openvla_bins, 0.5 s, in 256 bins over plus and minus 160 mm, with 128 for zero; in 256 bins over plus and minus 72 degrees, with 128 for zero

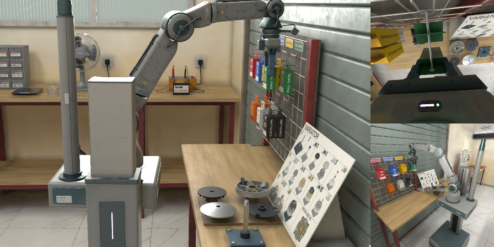R 309 -193 1779, 0 97 24, 7 24 -97, 53. Base. Camera 674, 1 -97 -24

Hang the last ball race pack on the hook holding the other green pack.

145 132 130 128 128 128 118 128 128 128
